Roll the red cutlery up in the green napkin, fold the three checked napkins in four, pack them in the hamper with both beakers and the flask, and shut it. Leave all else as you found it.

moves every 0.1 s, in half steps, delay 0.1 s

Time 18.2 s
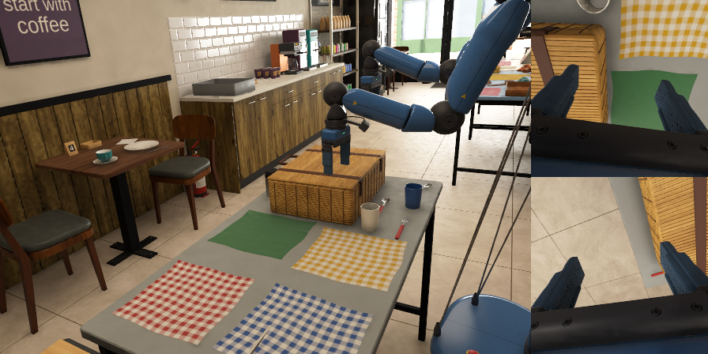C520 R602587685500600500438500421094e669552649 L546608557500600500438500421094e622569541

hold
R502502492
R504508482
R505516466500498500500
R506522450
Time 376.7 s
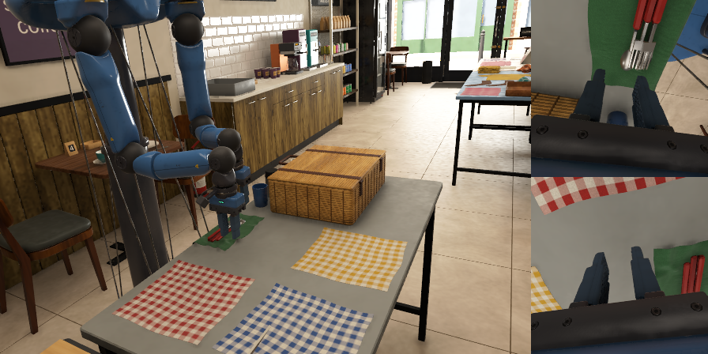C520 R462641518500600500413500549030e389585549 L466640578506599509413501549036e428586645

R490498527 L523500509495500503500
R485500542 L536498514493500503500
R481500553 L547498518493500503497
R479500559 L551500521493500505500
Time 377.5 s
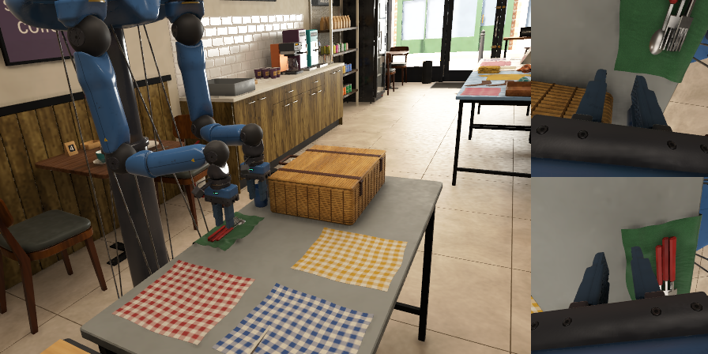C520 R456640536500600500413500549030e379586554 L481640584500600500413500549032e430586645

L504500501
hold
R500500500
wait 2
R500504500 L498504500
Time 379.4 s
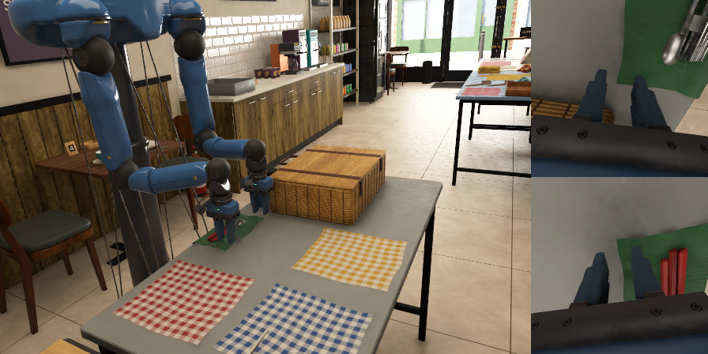C520 R456654537500600500413500549030e378600555 L482654584501600500413501549032e430600645

R500524500 L502526502
R500524500 L502526502
R500524502 L502524500
R500520502 L500520502
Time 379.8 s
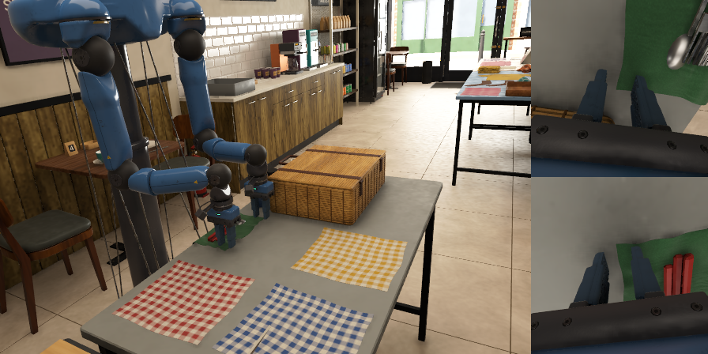C520 R456659537500600500413500549030e378600555 L482659584501600500413500549032e430600645

R500512500 L500512502
L500504502
hold
hold
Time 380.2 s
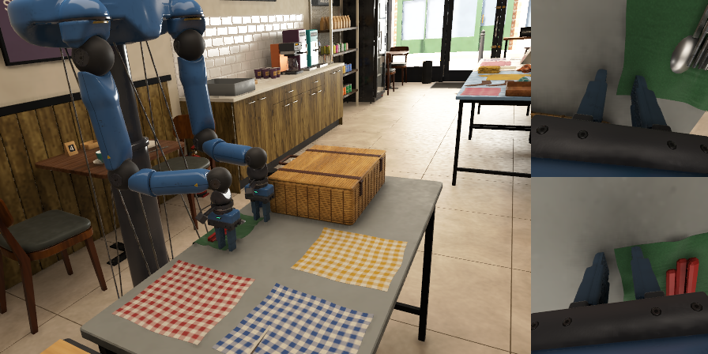C520 R456661537500600500413500549030e378600555 L482661585501600500413501549032e430600645

R500504500500500500497 L500504500500500500495
hold
hold
hold
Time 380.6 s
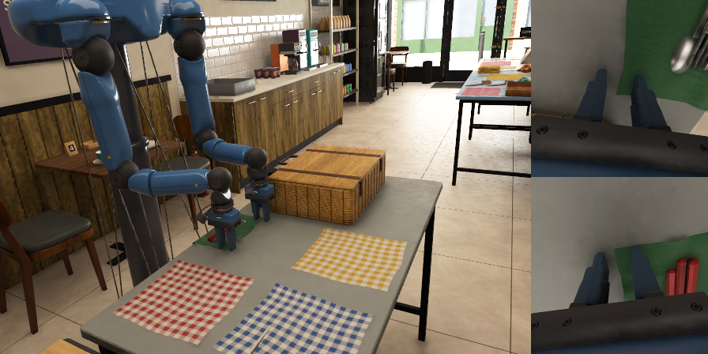C520 R456661537499600500413499549027e378600555 L482661585500600500413500549032e430600645

hold
hold
R500504500500500500495 L502504500500500500495
hold
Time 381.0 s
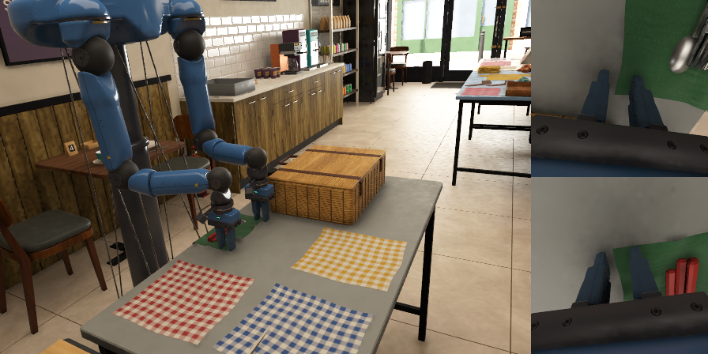C520 R456661537500600500413500549027e378600555 L482661585500600500413500549027e430600645

hold
hold
R500504498500500500495 L500504500500500500495
hold
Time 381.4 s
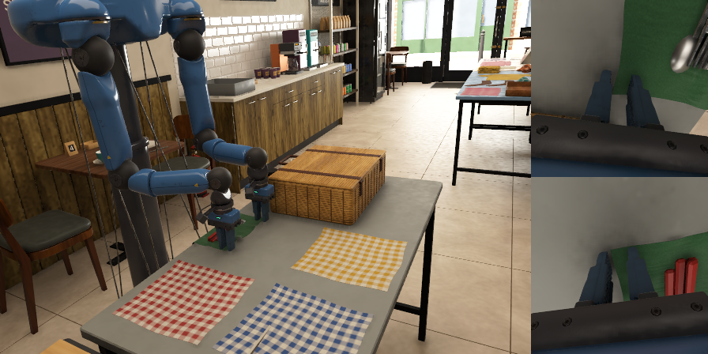C520 R456661537499600500413499549022e378600555 L482661585500600500413500549022e430600645

hold
hold
hold
hold
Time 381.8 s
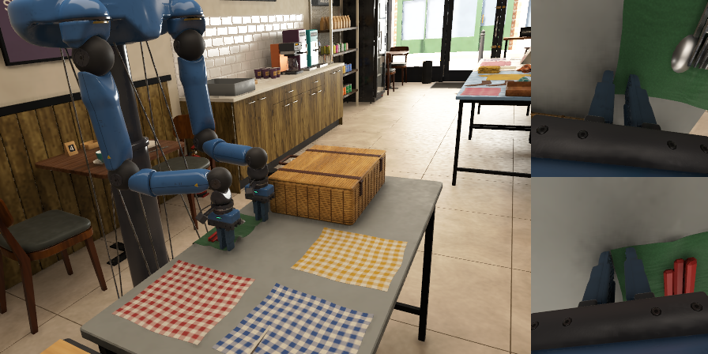C520 R456661537499600500413499549017e378600555 L482661585500600500413500549017e430600645

hold
hold
hold
hold
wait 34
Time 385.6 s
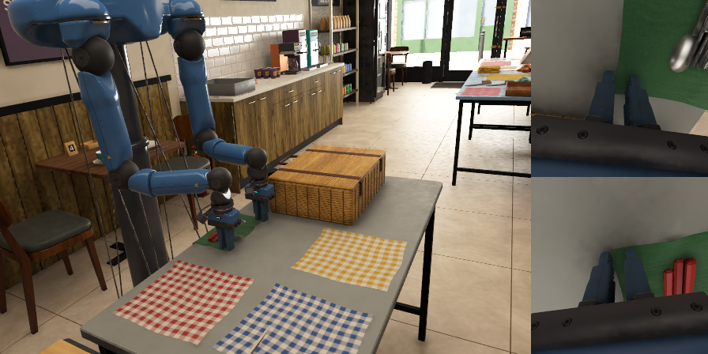C520 R456661537499600500413499549017e378600555 L482661585500600500413500549017e430600645

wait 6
R500504500500500500495 L500504500500500500495
hold
hold
hold
R500504500500500500493 L500504500500500498494
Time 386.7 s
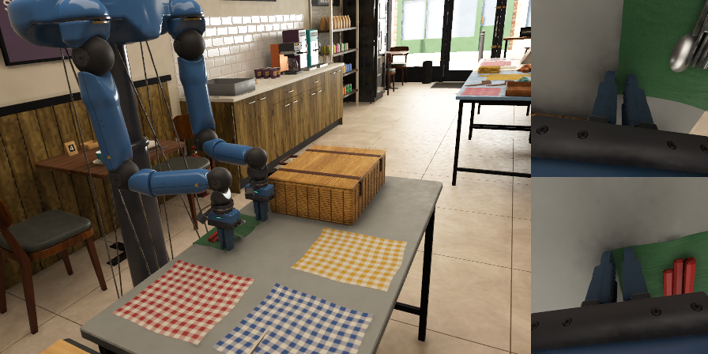C520 R456661537499600500413499549013e378600555 L482661585500600500413500549013e430600645

R500504500500500500493 L500504500500500498494
hold
hold
hold
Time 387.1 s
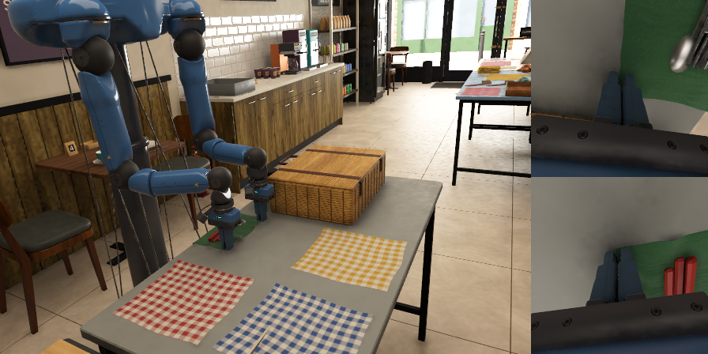C520 R456661537500600500413500549007e378600555 L482661584501600500413501549006e430600645

hold
hold
hold
hold
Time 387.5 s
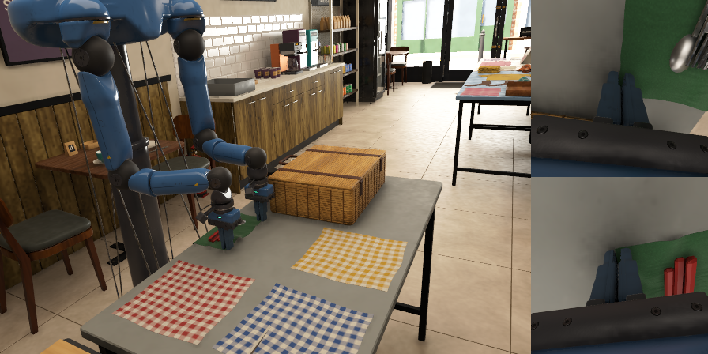C520 R456661537500600500413500549007e378600555 L482661584501600500413501549006e430600645

hold
hold
hold
hold
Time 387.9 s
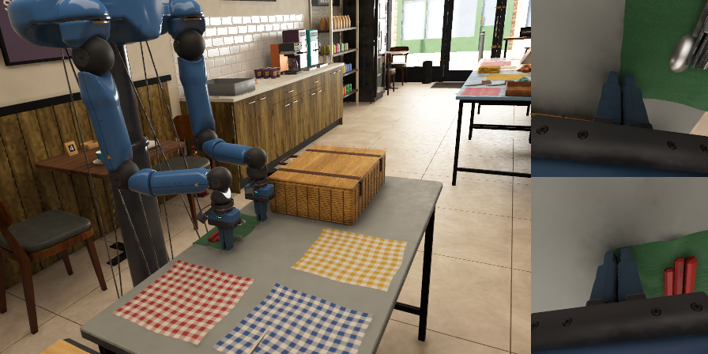C520 R456661537500600500413500549007e378600555 L482661584501600500413501549006e430600645

hold
hold
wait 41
R498504500 L502502500
R498500500 L502498500
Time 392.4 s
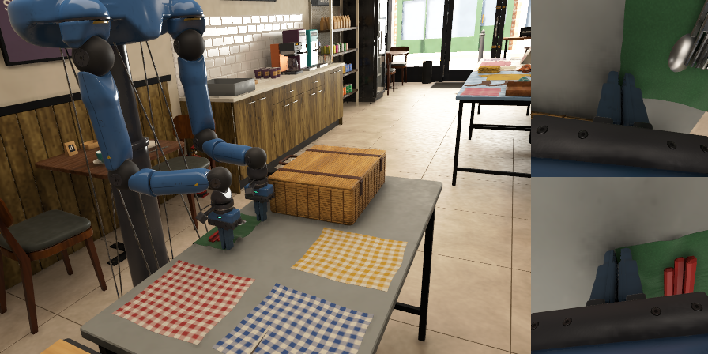C520 R456661537500600500413500549007e378600555 L482661584501600500413501549006e430600645

R500498498 L502496500500500502490
R500498498 L502494500
R500498500
hold
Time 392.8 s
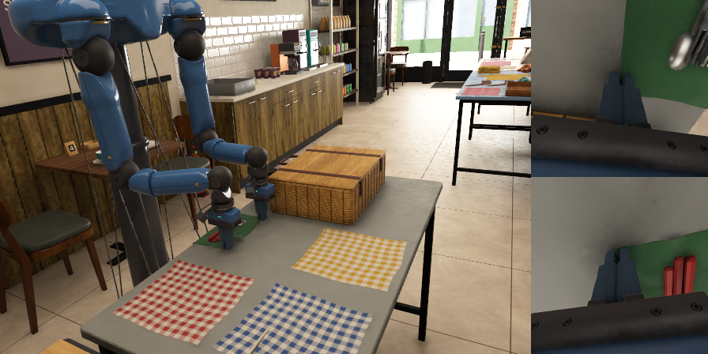C520 R456660537499600500413499549005e379600555 L483660585500600500413500549004e430600645

R500500500
hold
hold
hold
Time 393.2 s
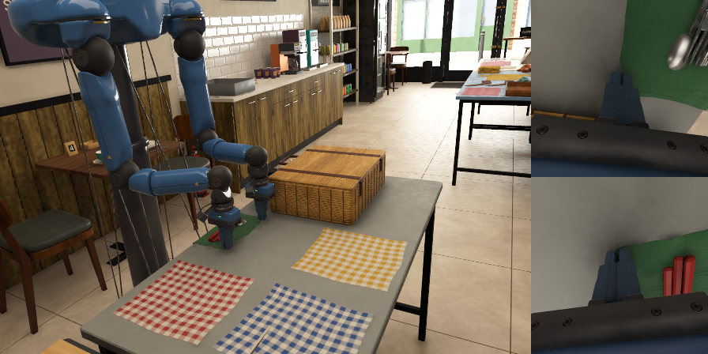C520 R456660537499600500413499549004e379600555 L483660585500600500413500549002e430600645

hold
hold
hold
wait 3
R505500497 L505500497
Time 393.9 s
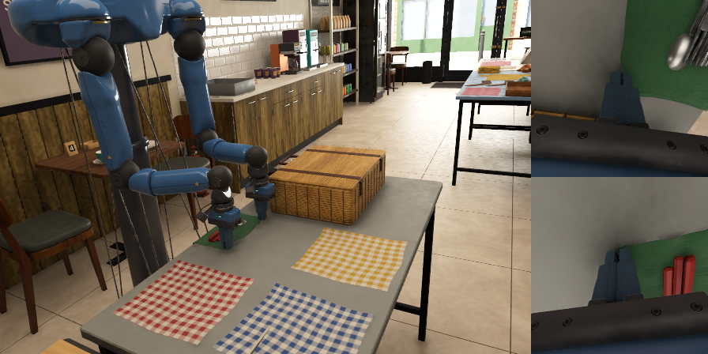C520 R456660537499600500413499549004e379600555 L483660584500600500413500549002e430600645

R507500495 L509500494
R509502494 L509500494
R511502494 L509500494
R511500494 L509502494
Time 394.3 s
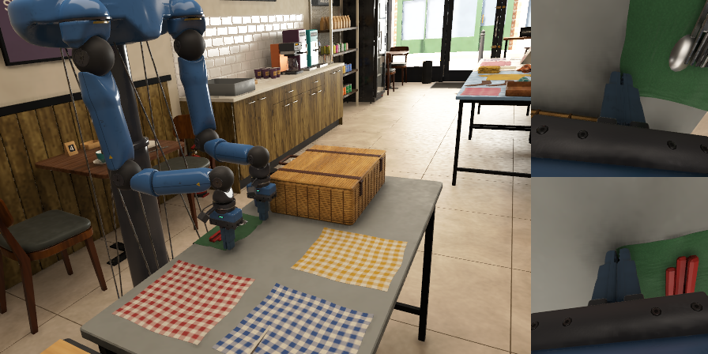C520 R458660536499600500413499549004e381600554 L485660583500600500413500549002e432600643

R509500494 L511502496
R509500494 L511500496
R509500494 L509500494
R509502494 L509500494
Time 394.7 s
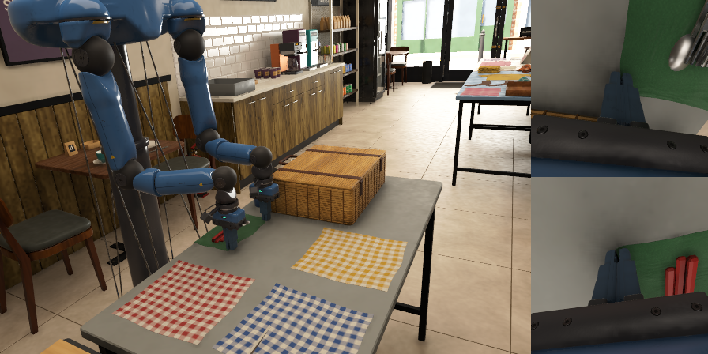C520 R460660535499600500413499549004e382600554 L487660582500600500413500549002e433599642

R509502496 L509500496
hold
hold
hold
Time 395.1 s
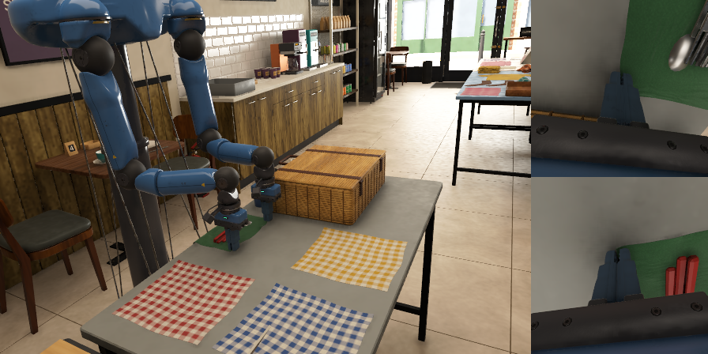C520 R461660534499600500413499549004e384599553 L488660582500600500413500549002e434599640

hold
hold
hold
hold
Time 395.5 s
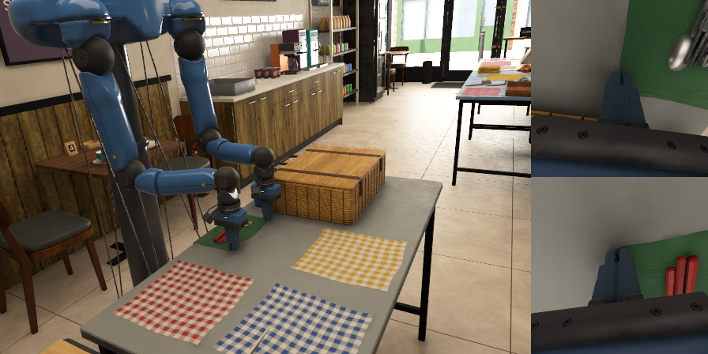C520 R461660534499600500413499549004e384599553 L488660582500600500413500549002e434599641

hold
hold
R509500494 L509500494
R519500488 L519500488
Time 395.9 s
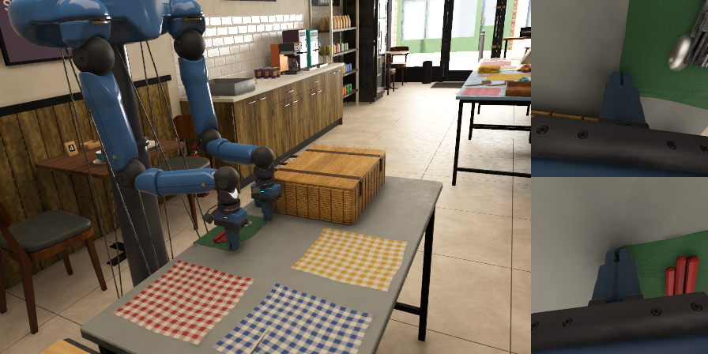C520 R461660534499600500413499549004e384599553 L488660581500600500413500549002e434599641

R526502485 L526500485
R528502485 L527502487
R528500485 L528500485
R526500485 L526500485
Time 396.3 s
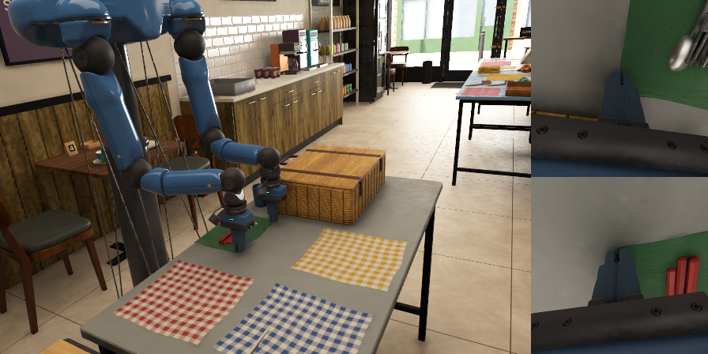C520 R467660531499600500413499549004e389599551 L494660578500600500413500549002e438598637

R525500487 L526500485
R526500485 L526500485
R526500485 L528500485
R528500485 L528500485
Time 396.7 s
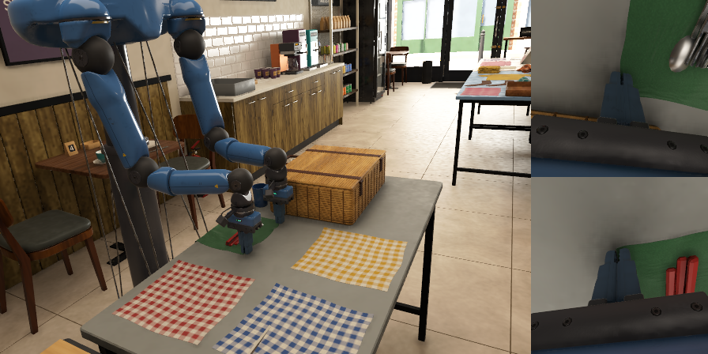C520 R473660528499600500413499549004e396597549 L499660575500600500413500549002e443597632

R528500485 L527500487
R526500485 L528500485
R526500485 L526500485
R528500485 L526498485
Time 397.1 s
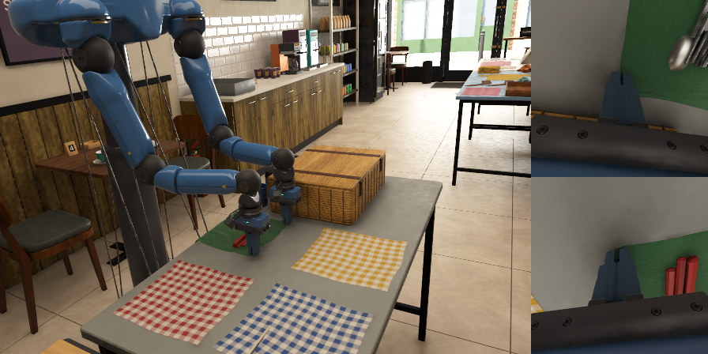C520 R479660524499600500413499549004e402595547 L506660572500600500413500549002e448594628

R528500485 L526498485
R526500485 L525500487
R523500487 L525500487
R519500490 L521500490
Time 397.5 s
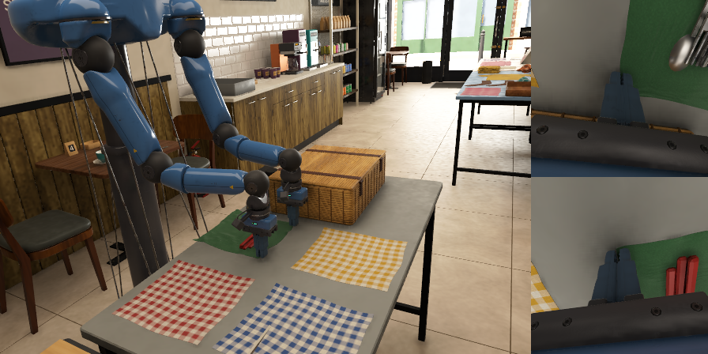C520 R484660521499600500413499549004e408592545 L511660569500600500413500549002e453592624

R511500494 L509500494
hold
L500498500
R498500500
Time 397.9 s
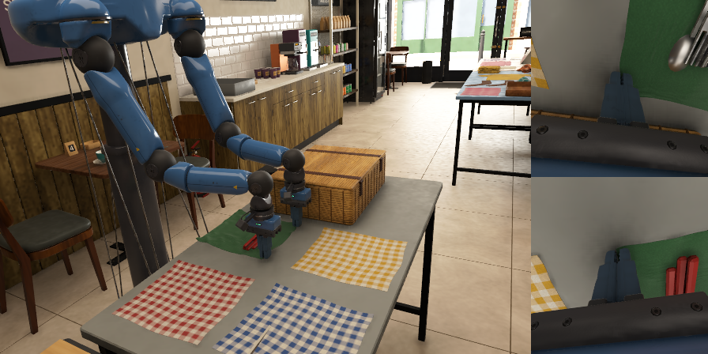C520 R487660520499600500413499549004e411591544 L513660567500600500413500549002e456590622

hold
hold
R500502500
hold
R500502500
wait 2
R498492500497500495500 L498492500499500496500
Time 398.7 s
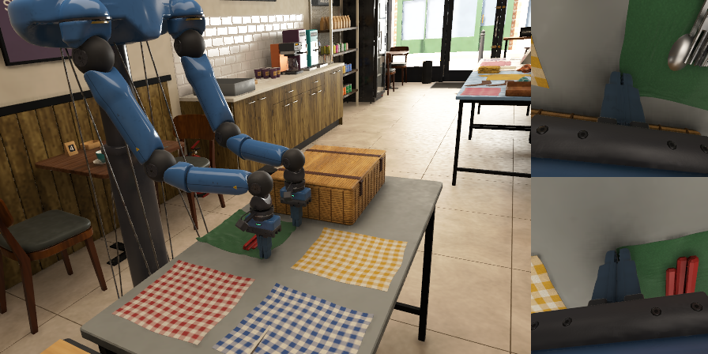C520 R487660520499600500413499549004e411591544 L513660568500600500413500549002e455590622

R496482501495500493500 L496484501495500493500
R493478505495500493495 L493478505496500491500
R493476505496500491500 L492476507496500491500
R489476506496500491500 L491478506494500491500
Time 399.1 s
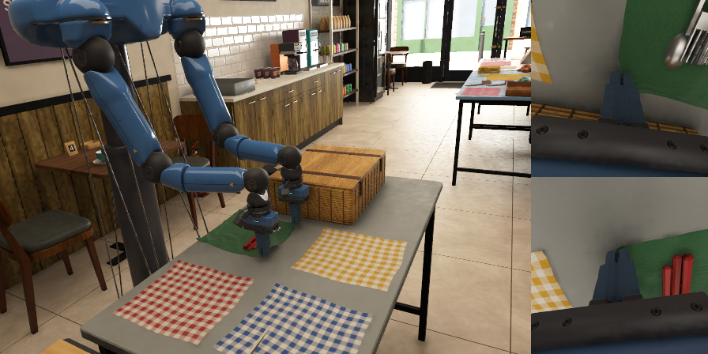C520 R486657520504600498413504549003e407593545 L513657568505600498413505549001e452592624

R489478506494500491500 L489480506494500491500
R488482508494500491500 L487482505496500491500
R486482509496500491500 L486484507496500491500
R484484509496500491500 L484486509496500491500
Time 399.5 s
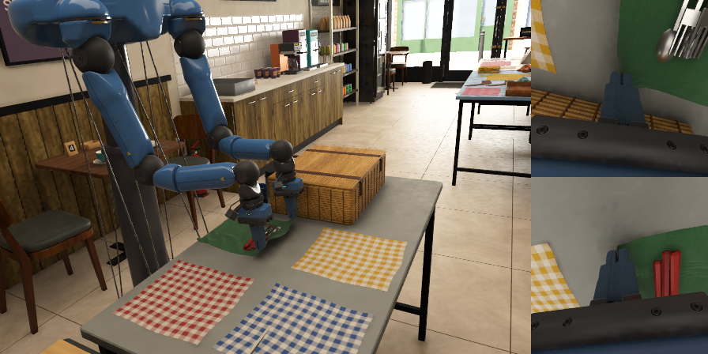C520 R483653522511599494414513549002e400596548 L510652569512599494414514548001e446595629

R482486508495500493500 L482488508495500493500
R481488510495500493500 L481490510495500493500
R481490510496500491500 L483492511496500491500
R479494512494500491500 L481494510496500491500
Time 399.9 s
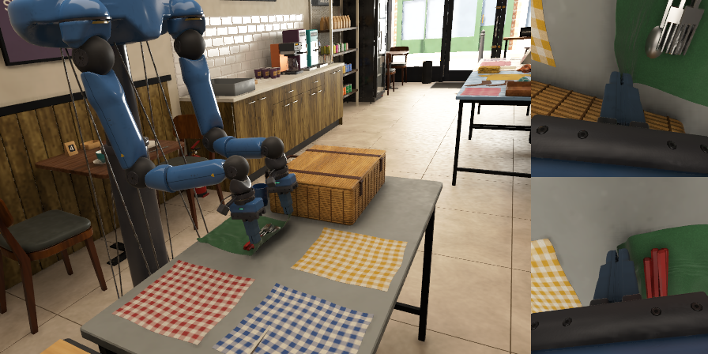C520 R479649524517598490414520548002e393598550 L506650571518598490415521548001e440597635

R479496512494500491500 L479496510494500491500
R479498512496500491500 L479498512494500491500
R479500512496500491500 L481500512496498491500
R479502510496500491500 L481502510495498493500
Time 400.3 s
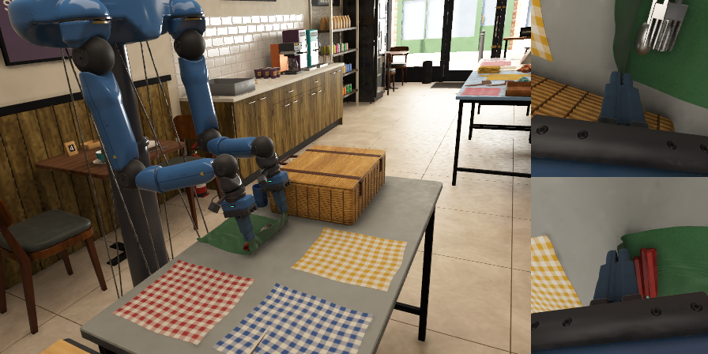C520 R475648526524596487416527547002e383599553 L502649574525596486416529547001e434599641

R479504510495500493500 L482506508495500493500
R481508510495500493500 L481508510496500491500
R483508511494500491500 L481508510496500491500
R481510510494500491500 L484510509494500491500
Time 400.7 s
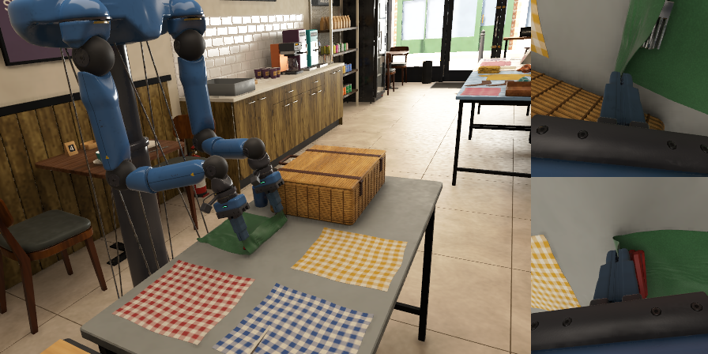C520 R471649529530594483418534546002e375600555 L498650576531594483418535545001e428600647

R481514510496500491500 L484514509494500491500
R484516509496500491500 L484516509496500491500
R486516507496500491500 L486516507496500491500
R488516508496500491500 L489514506495502493500
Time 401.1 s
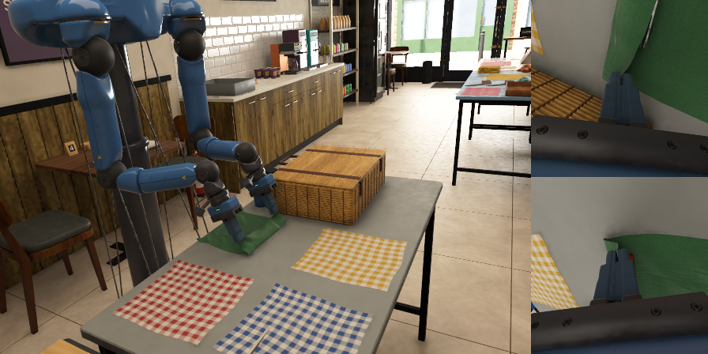C520 R467652531536591479421542545002e367600557 L494653578538590480421543544001e423600653

R489514506495500493500 L491512506495500493500
R493508503 L495508503
hold
hold
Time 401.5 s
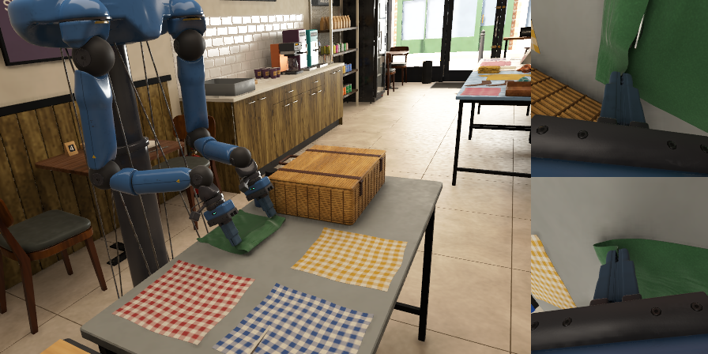C520 R465655532541588477423547543002e362599558 L492656579542588477423548543001e420600657

hold
hold
hold
hold
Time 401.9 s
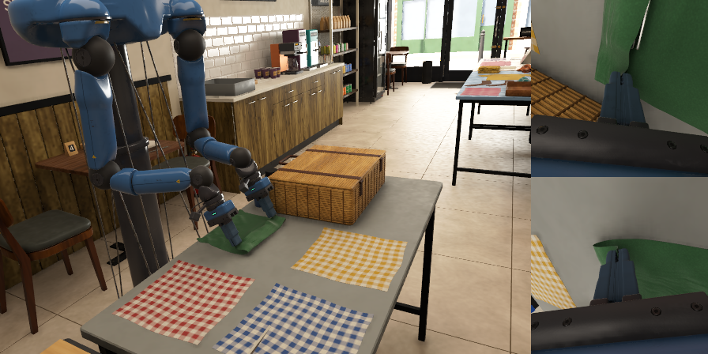C520 R465655532540588477423547543002e362599557 L492656579542588477423548543001e421600657

hold
hold
hold
R498504502 L498504502
R495508503 L498508502
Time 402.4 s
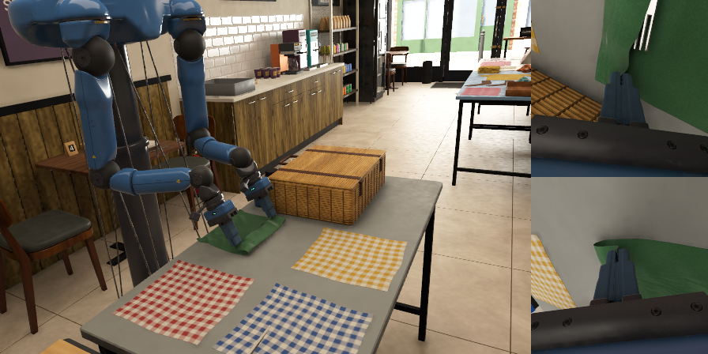C520 R465655532540588477423547543002e362599557 L492656579542588477423548543001e421600657

R493510503 L495508503
R494510501 L495508503
R496508501 L496508501
R495508503 L498508502
